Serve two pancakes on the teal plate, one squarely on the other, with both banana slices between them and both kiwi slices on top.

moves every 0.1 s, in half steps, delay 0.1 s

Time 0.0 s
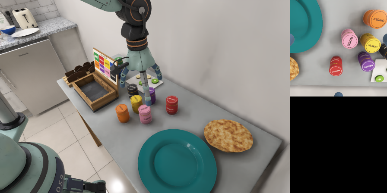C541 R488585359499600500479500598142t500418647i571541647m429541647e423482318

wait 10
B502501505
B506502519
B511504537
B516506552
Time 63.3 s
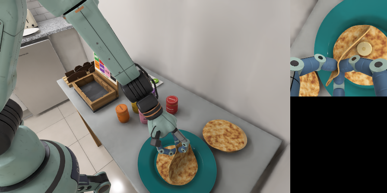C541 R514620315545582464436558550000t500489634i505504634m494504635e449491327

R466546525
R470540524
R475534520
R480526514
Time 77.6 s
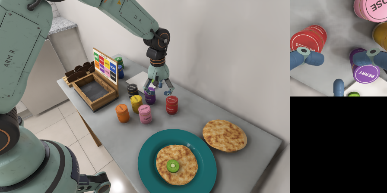C541 R503616391500600499423501564048t500468633i528516632m472516633e451499346

R493508609503504500500
R491516610
R491526607500502500500
R491536602
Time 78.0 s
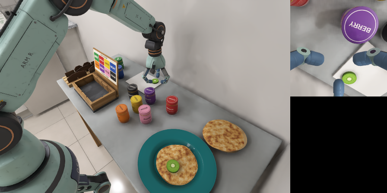C541 R501619414500600499424500566048t500468633i528516632m472516633e451509359

R493546598503502500500
R494554588
R496556572501502499500
R497548545
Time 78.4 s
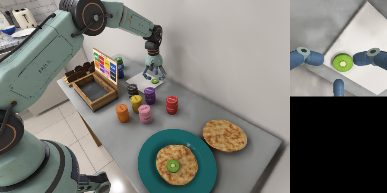C541 R500631436500600499426500567048t500468633i528516632m472516633e453530374

R499536524
R501518507
R501506501
hold
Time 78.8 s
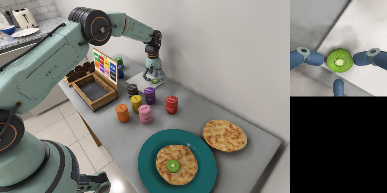C541 R499636439500600500426500567048t500468633i528516632m472516633e453536377

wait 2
R499504501
R499508501
R499512501
R497512500
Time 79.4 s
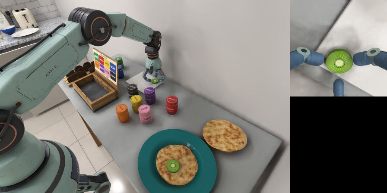C541 R499636440500600500426500567048t500468633i528516632m472516633e453536377

R499512499
R500510500
R500510500
R500510500
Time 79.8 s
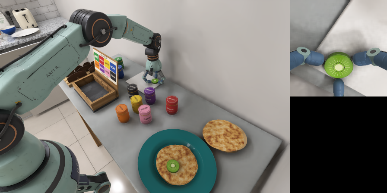C541 R499639440500600500426500567048t500468633i528516632m472516633e453538377

R500510500
R500500500
Ri500501501
hold
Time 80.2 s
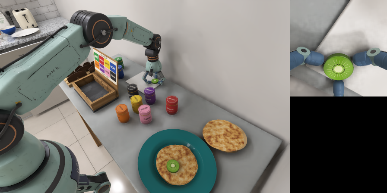C541 R499640440500600500426500567048t500468632i528515632m472516632e453538377

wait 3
R501500501t500505500i496498500m504497500
R503502503
Rt500504500
Rt500504500i496497500m504498500
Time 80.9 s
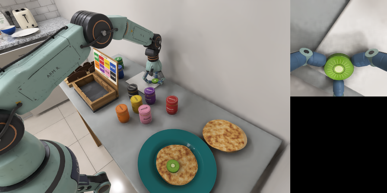C541 R499640440500600500426500567040t500472633i524514633m476514633e453538377

Rt500502500i499499500m501500500
hold
Rt500502499
R500500500
R500486500
R500468497500502500500
R501444490500504500500
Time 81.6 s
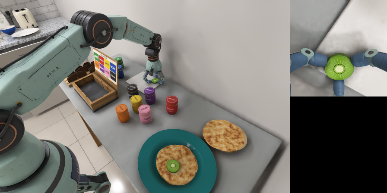C541 R499638440500600500426500567040t500473633i525515633m476514633e453536377

R504430479500504500500
R509428455500506500500
R511436429500508500500
R513450411500508500500
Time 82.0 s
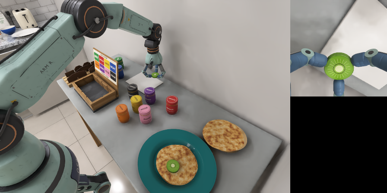C541 R501623432500600500429500570040t500473633i525515633m476514633e452521369

R514470401499508501500
R514484398499506501500
R516492397499506501500
R517496395499506501500
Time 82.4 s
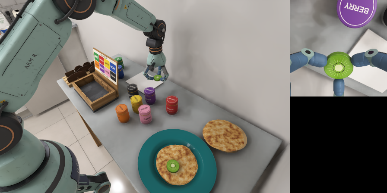C541 R504617411500600500433500574040t500473633i525515633m476514633e452508357

R516498397500506500500
R516500397500506500500
R516500397497506500500
R516500394497506500500
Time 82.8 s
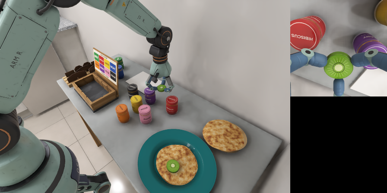C541 R507617391500600501436499577040t500473633i525515633m476514633e452502348

R516500394499506501500
R516500397500506500500
R516500397499506499500
R516500397497506500500
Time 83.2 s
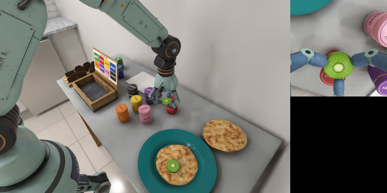C541 R510617368500600501439499579040t500473633i525515633m476514633e453497337

R516500397499506501500
R519502397500506500500
R516504397499506499500
R514512398497506500500
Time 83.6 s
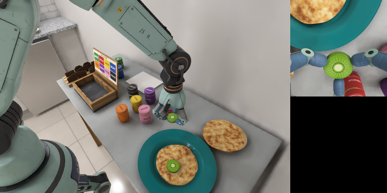C541 R514618342500600501443499583040t500473633i525515633m476514633e455494325

R514522404499508501500
R513544419499508501500
R509564441499506499500
R506568469499506499500
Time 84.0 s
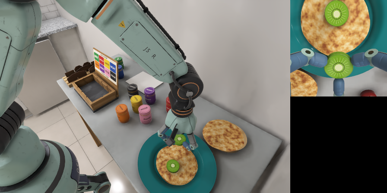C541 R517623325499600501448499585040t500473633i525515633m476514633e459496319

R503558492
R500542500
R499526501
R499514501
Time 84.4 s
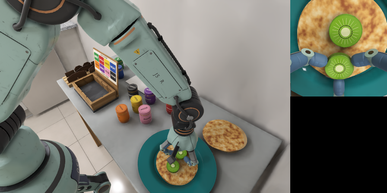C541 R518636321500600500450500587040t500473633i525515633m476514633e467504318

hold
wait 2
Rt500501500
Rt500498501i501500501m498501501
Rt500494502i504502502m496502502
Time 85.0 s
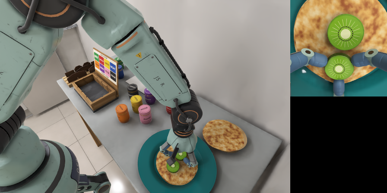C541 R518637321500600500450500587041t500473633i525515633m476514633e467504319

Rt500494501i504502502m495502502
Rt500495501
hold
R500490500t500499500
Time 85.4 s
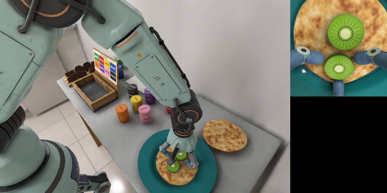C541 R518637321500600500450500587051t500466634i529517635m471516635e467504319

R497474500
R486454506
R473436513
R458428520t500500501
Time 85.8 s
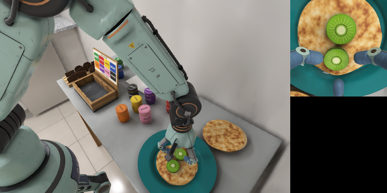C541 R516630322500600500450500587051t500466634i529517635m471517635e463500319

R443428525
R435434531
R429440534
R426446534
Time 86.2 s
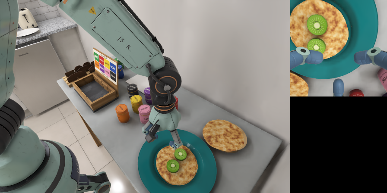C541 R501613329501600500450500586052t500466635i529517635m471517635e444486320

R424450537
R424454537
R429458534
R445466527
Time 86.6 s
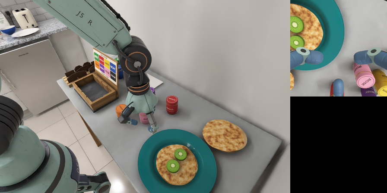C541 R486604335501600500450501586052t500466635i529517635m471517635e431479320

R462478518
R479488510
R493496504
hold
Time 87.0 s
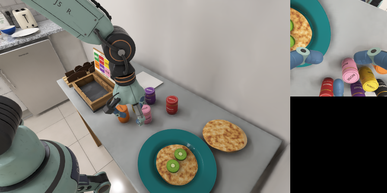C541 R479600339500600500450500586052t500466635i529517635m471517635e421476318

R500500500
hold
hold
hold
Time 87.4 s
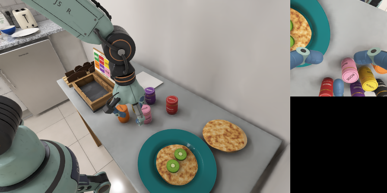C541 R479600339500600500450500586052t500466635i529517635m471517635e421476318

hold
hold
hold
hold
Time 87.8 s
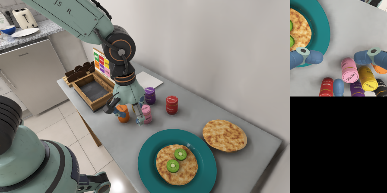C541 R479600339500600500450500586052t500466635i529517635m471517635e421476318

done
